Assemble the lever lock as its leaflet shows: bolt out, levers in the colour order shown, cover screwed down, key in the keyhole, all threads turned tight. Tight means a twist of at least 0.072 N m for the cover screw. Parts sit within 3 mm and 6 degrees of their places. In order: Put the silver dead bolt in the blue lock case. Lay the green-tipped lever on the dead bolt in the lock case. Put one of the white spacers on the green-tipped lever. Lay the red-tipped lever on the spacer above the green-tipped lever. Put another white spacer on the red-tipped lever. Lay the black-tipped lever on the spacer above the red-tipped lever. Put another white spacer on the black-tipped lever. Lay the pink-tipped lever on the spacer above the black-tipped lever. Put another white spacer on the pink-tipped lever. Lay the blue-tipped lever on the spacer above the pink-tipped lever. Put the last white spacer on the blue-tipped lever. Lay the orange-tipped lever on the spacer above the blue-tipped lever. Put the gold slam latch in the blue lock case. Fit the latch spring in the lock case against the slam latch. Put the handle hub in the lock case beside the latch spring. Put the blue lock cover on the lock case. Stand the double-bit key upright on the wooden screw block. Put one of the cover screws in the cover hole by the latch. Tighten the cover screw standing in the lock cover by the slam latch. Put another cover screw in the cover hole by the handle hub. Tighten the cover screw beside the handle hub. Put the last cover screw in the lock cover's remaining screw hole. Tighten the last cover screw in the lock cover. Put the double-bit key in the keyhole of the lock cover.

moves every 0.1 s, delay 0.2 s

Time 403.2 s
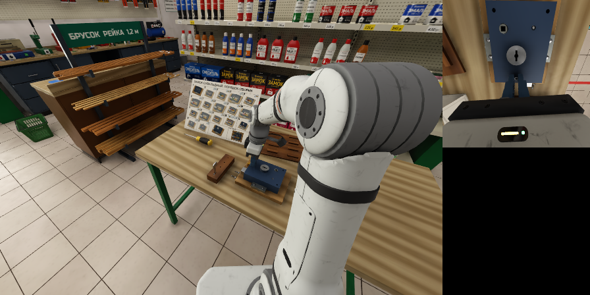C540 R534628367500600499448500414007e535524286

R500501500500535500500
R500501500500513500500
hold
hold
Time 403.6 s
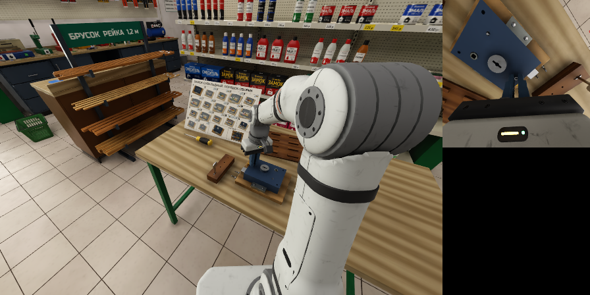C540 R534628367500600499404500472007e535524286

R500501500500498500510
R500501500500493500508
R500501500500474500500
R500501500500454500500
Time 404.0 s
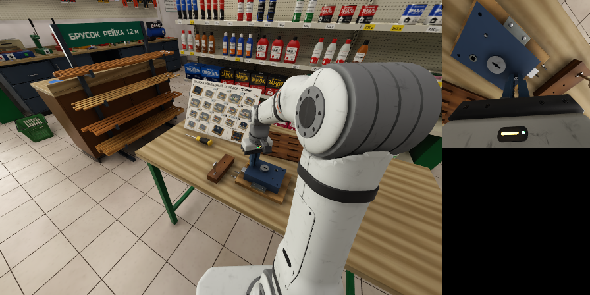C540 R534628367500600499404500473007e536524286

R500500500500444500500
R500499499500441500500
R500500500500440500500
R500500500500440500500
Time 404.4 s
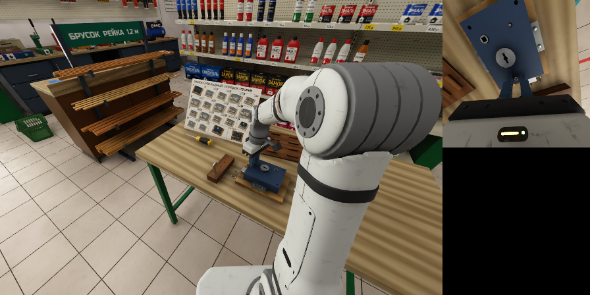C540 R534628367500600499434500425015e535524286

R500500500500440500500
R500499500500440500500
R500499500500440500500
R500500500500440500500
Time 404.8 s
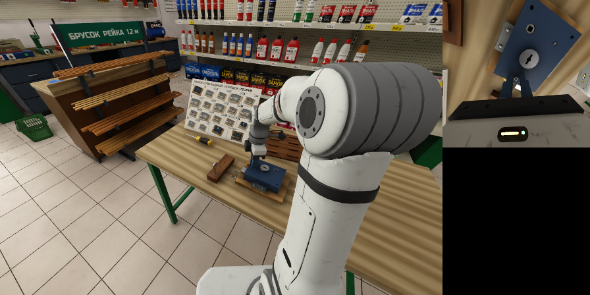C540 R534628367500600500517499401015e535524286

R500500500500441500500
R500500500500441500500
R500500500500440499500
R500500500500440499500
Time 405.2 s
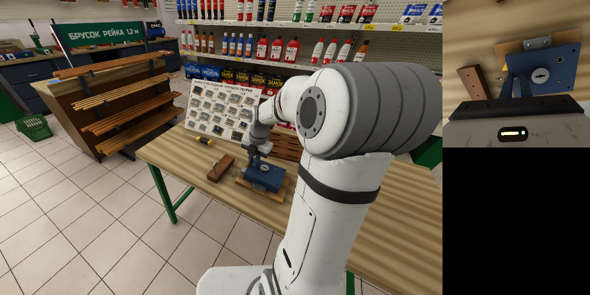C540 R534628367500600500587500451015e536524286

R500500500500440500500
R500500500499440500500
R500500500500440499500
R500500500500440500500
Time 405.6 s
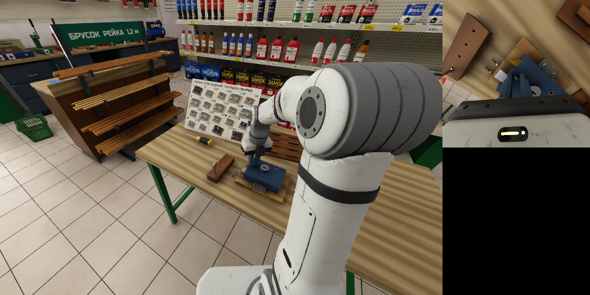C540 R534628367500600500593500537015e536524286

R500499499500440500500
R500500500500441500500
R500500500500441500500
R500500500500440500500
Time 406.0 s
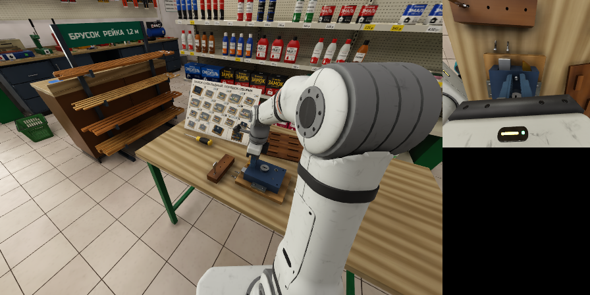C540 R534628367500600499529501596015e535524286

R500499500500440500500
R500499500500440500500
R500500500500440500500
R500500500500445500485
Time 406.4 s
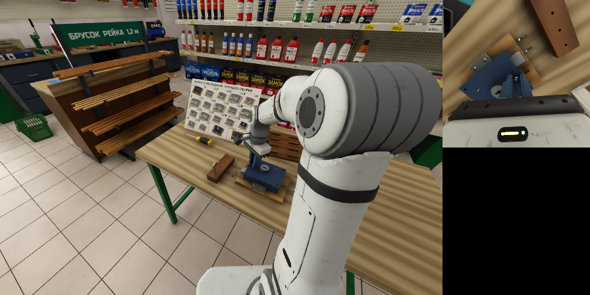C540 R534628367500600499444501583015e536524286

R500500500501466500500
R500500500501493500500
R500500499500523500500
R500500500500546500500
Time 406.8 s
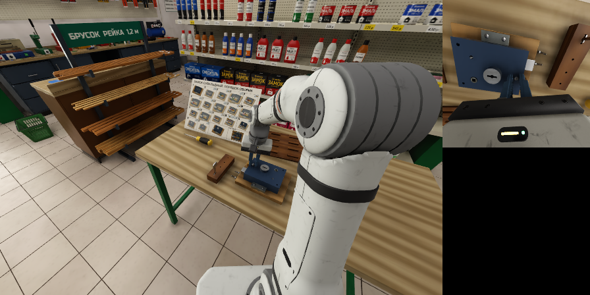C540 R534628367500600499403500524009e536524286

R500500500500557500500
R500500500500559500500
R500500500500559500500
R500500500500560500500
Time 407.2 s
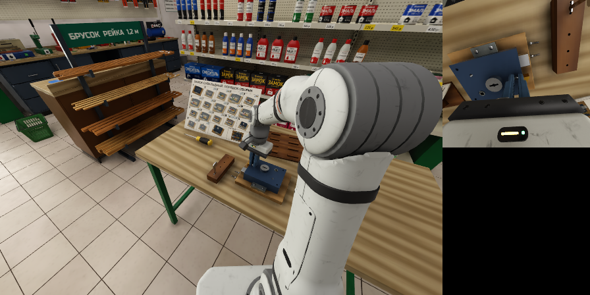C540 R534628367500600500430500572008e535524286

R500500500500560501500
R500500500500560501500
R500500500500560500500
R500500500500560500500
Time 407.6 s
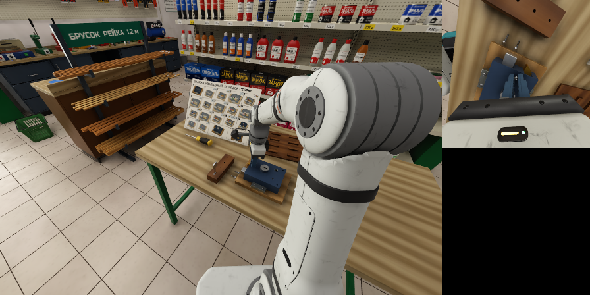C540 R534628367500600499512501599008e536524286

R500500500500560500500
R500500500500560500500
R500500500500559500500
R500500500500559500500
